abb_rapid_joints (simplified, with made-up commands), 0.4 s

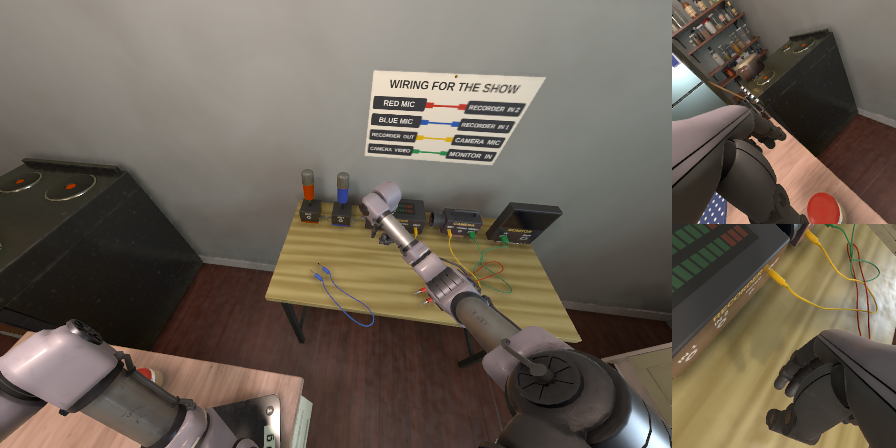R joints 24 37 78 29 -113 135, 474 -552 89, 35 31 -89, -73 -50 -46, 22, tips 15 29 124, 22 66 125, 5 66 125, -11 40 66, -27 37 60. L joints 40 -19 104 -30 -103 11, 587 205 311, 9 -4 -100, -93 -36 -7, 96, tips 15 12 123, 26 -105 124, 5 -106 125, -16 -106 122, -40 -102 103. Torso joints 649. Base. Head -46 49. Camera 215 -56 780, 46 -47 -75, -72 -70 0
T_ROB_R: MoveAbsJ [24.4,36.7,77.7,29.3,-113.2,135.0], v10, fine, tool0;
T_ROB_R: g_MoveTo 22.4;
T_ROB_R: Set_thumb [15.3,28.8,124.2];
T_ROB_R: Set_index [22.2,66.1,125.3];
T_ROB_R: Set_middle [5.0,66.3,124.9];
T_ROB_R: Set_ring [-11.3,40.0,66.1];
T_ROB_R: Set_little [-27.0,37.4,59.8];
T_ROB_L: MoveAbsJ [40.1,-18.6,104.3,-29.8,-102.6,11.3], v10, fine, tool0;
T_ROB_L: g_MoveTo 96.0;
T_ROB_L: Set_thumb [15.0,12.0,123.1];
T_ROB_L: Set_index [25.9,-105.4,124.4];
T_ROB_L: Set_middle [5.0,-106.2,125.3];
T_ROB_L: Set_ring [-16.1,-106.3,121.7];
T_ROB_L: Set_little [-39.7,-102.0,103.2];
Set_torso [648.8];
Set_base [0.0,0.0,0.0];
Set_head [-45.7,48.8];

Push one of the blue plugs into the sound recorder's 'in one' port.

T_ROB_R: MoveAbsJ [24.4,36.9,77.7,29.4,-113.2,135.0], v200, fine, tool0;
T_ROB_R: g_MoveTo 26.1;
T_ROB_R: Set_thumb [15.2,25.9,124.7];
T_ROB_R: Set_index [22.1,67.2,125.6];
T_ROB_R: Set_middle [5.0,67.5,125.2];
T_ROB_R: Set_ring [-11.3,40.1,66.5];
T_ROB_R: Set_little [-27.0,37.4,60.1];
T_ROB_L: MoveAbsJ [40.0,-18.8,104.2,-30.0,-102.5,11.3], v200, fine, tool0;
Set_base [3.4,26.0,4.5];
